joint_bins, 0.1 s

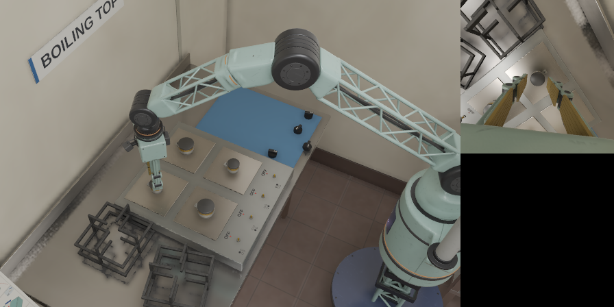R joints -21 54 72 0 54 -24, 928 342 962, 1 0 -100, 71 -70 0, 58. Torso joints 161. Camera 269 1171 2376, 26 -57 -78, -89 -45 3

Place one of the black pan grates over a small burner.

125 128 120 128 136 130 90 128
